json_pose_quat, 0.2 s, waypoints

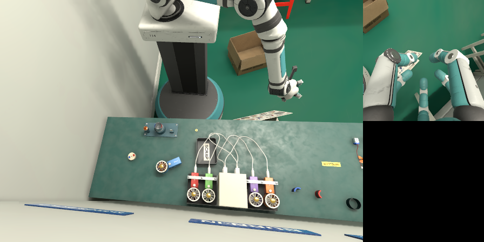R 155 629 728, -46 49 -74, 89 32 -33, 48, tips 0 -32 147, 30 -10 146, 19 26 147, -18 26 147, -31 -10 147. Base. Camera 775 255 1681, -36 -18 -92, -16 98 -13
{"arm": {"position": [0.155, 0.629, 0.728], "rotation": [0.354, -0.579, -0.732, -0.053], "gripper": 0.048, "thumb": [0.000, -0.032, 0.147], "index": [0.030, -0.010, 0.146], "middle": [0.019, 0.026, 0.147], "ring": [-0.018, 0.026, 0.147], "little": [-0.031, -0.010, 0.147]}, "base": [0.000, 0.000, 0.000]}

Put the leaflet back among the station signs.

{"arm": {"position": [0.155, 0.630, 0.708], "thumb": [0.000, -0.032, 0.146], "index": [0.030, -0.009, 0.146], "ring": [-0.019, 0.026, 0.147]}}
